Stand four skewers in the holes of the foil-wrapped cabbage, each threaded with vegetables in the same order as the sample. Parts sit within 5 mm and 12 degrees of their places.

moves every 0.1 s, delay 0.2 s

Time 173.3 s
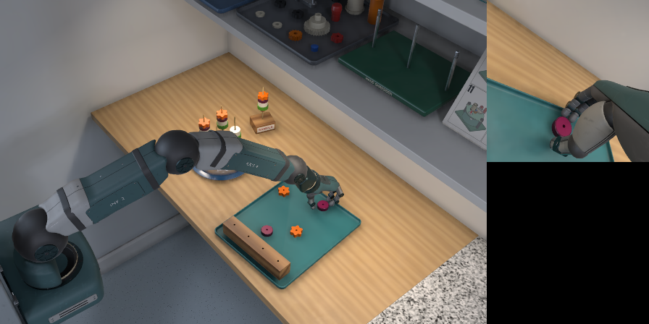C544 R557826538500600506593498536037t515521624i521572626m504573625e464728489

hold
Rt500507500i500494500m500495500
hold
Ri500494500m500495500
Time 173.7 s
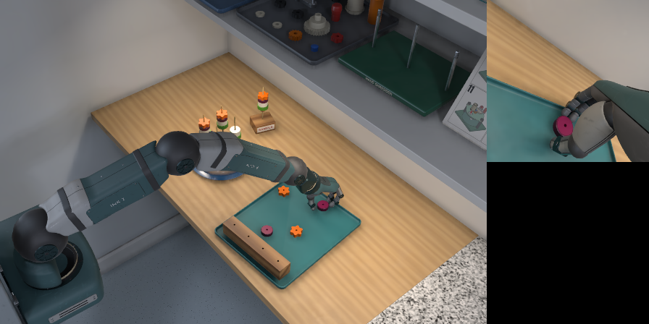C544 R557827538500600506593498536035t515522625i521571626m504572625e464729489

Ri500494500m500495500
Rt500503499i500498499m500499499
Rt501507498i500497499m500499499
Rt501511497i499495498m500498499
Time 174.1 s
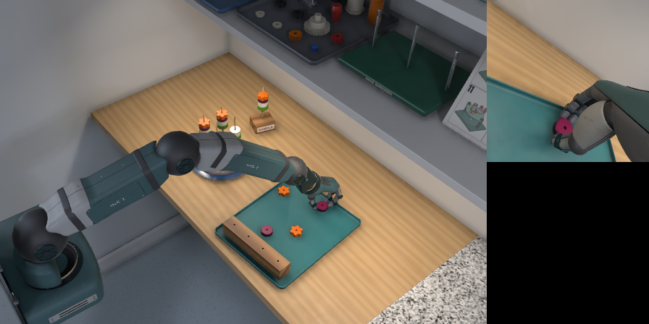C544 R557827538500600506593498536026t515525625i521566626m504567626e464729489

Rt501510498
hold
hold
R500492500t500507499i500495499
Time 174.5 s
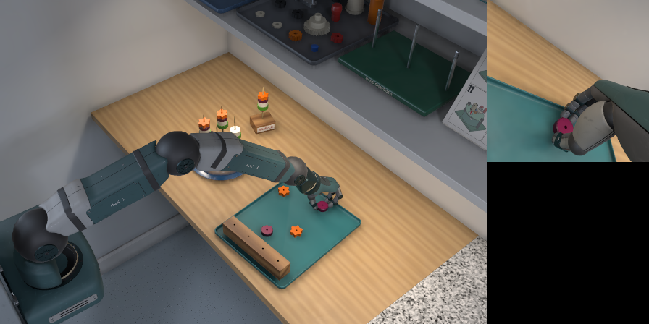C544 R557827538500600506593498536025t515527624i521566625m504568625e464729489

R498483501t500506499
R492476506500499500500i500496499
R484474512500497500500t500506499
R474473521500495500500t500505499i500497499m501498499
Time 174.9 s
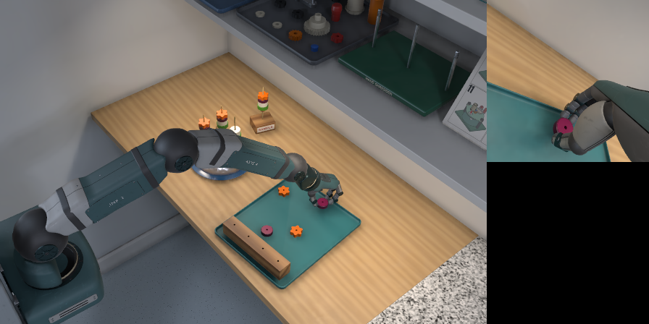C544 R555821539500600507593498537025t515527624i521566625m504568625e462724489

R466472527500494500500
R462472530500493500500
R461472531500493501500
R461472531500493501500
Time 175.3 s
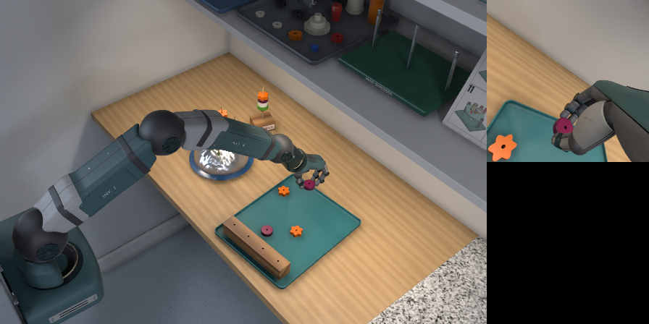C544 R543810549500600507590497544026t515526625i521566625m504568625e454712491

R461471531500492501500
R461472531500492500500t500505499
R461472531500492500500
R461472532500492501500i500498500
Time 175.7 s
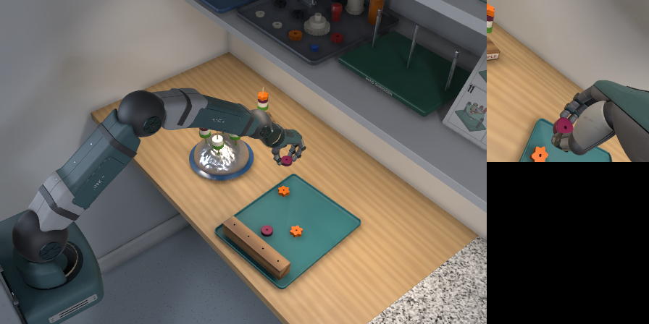C544 R527798562499600506584497554026t515526625i521566625m504568625e444702494

R461472532500492501500
R461472531500492500500
R461472531500492500500
R462473531500492500500
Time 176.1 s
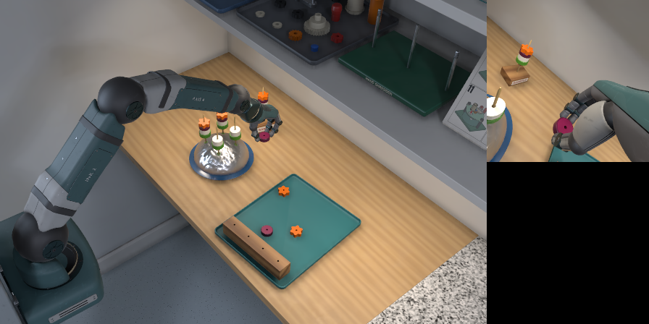C544 R511786575498600506577497563026t515526625i522566626m504568625e435695496

R464475529500493501500
R472480522500494501500
R482487514500496500500
R491494508500498500500
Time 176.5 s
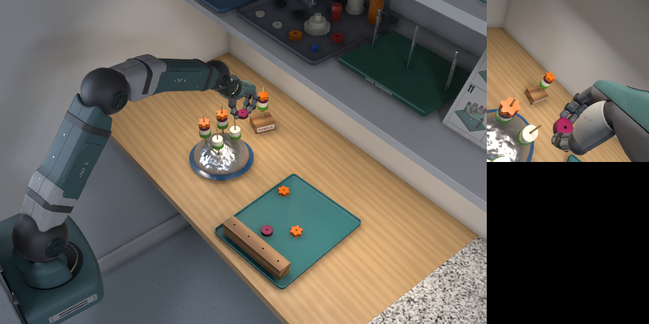C544 R497776586497600506570498571026t515526625i522566626m504568625e428692497

hold
R499501501
hold
hold
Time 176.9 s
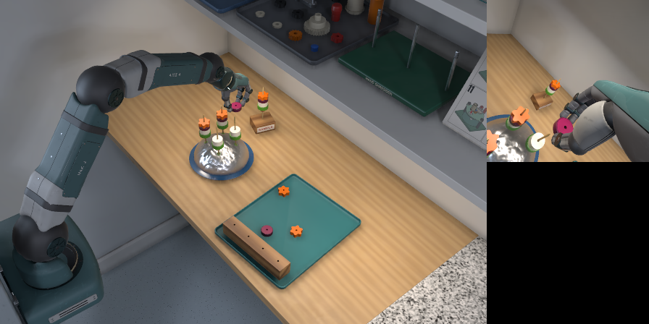C544 R494774588497600506569498572026t515526625i522566626m504568625e427691498

hold
R498508501
R497515502500499500500
R497516502
R498513501
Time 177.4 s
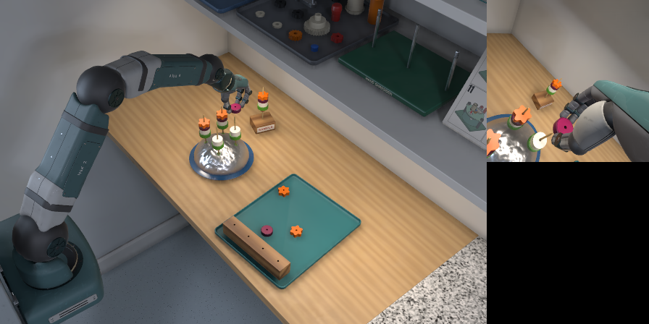C544 R494777589497600506569498573026t515526625i522566626m504568625e427692499

R499512499
R500513499
R501516500
R501519501
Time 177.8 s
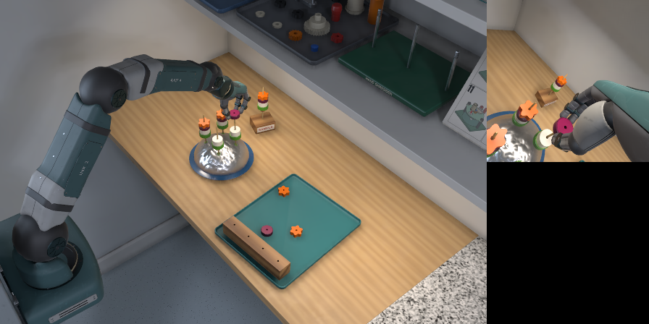C544 R493783589497600506568498573026t515526625i522566626m504568625e428694500

R501523501
R501524501
R500518501
R500510501t501504499m500499500
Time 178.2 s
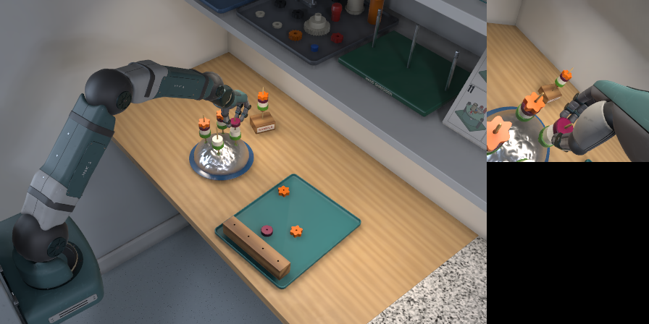C544 R494792589497600506568498573026t515526625i522566626m504568625e430697503

R500505500t500501500i500499500
Rt500499500i500501500m500501500
Rt500497500i500503500m500503500
Rt500495500i500506500m500505500
